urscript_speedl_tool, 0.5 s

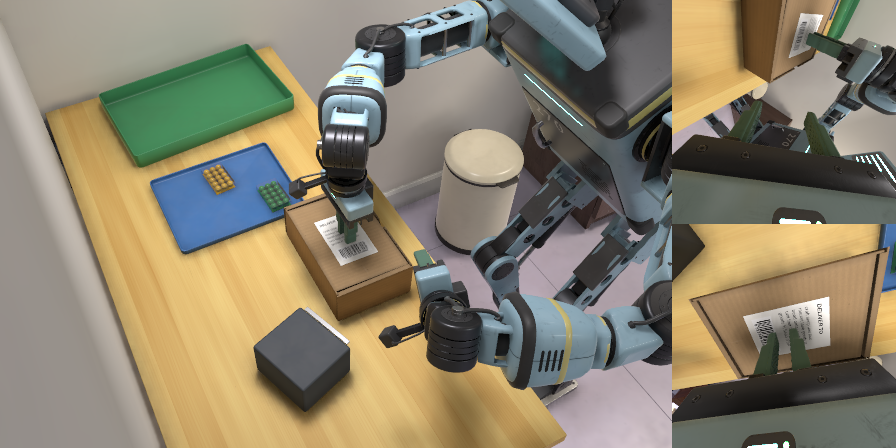R 9 984 844, 1 100 0, -44 1 90, 16. L 134 927 701, -7 48 88, -22 -86 45, 60. Base. Camera 1086, -1 75 66, 100 1 0

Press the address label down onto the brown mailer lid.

speedl(in_tool([0.001, -0.006, 0.037, 0.00, 0.00, 0.00]), a=5) # right
rq_move(217) # right
speedl(in_tool([0.000, 0.000, 0.000, 0.00, 0.00, 0.00]), a=5) # left
rq_move(116) # left
set_base([0.000, 0.000, 0.000])
